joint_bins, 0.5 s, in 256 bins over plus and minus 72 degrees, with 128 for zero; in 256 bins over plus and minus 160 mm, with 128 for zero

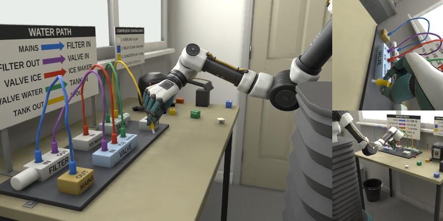R joints 20 23 93 68 -78 -76, 533 -229 79, 39 16 -91, 20 95 26, 3, tips 15 34 124, 16 58 125, 7 45 63, -10 43 56, -22 41 51. Torso joints 419. Base. Camera 250 613 353, 26 -93 -26, -96 -27 0

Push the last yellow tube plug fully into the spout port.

129 141 123 135 142 95 0 128 128 128 128 128 128 128 128 128 128 128 128 128 128 128 128 128 128 128
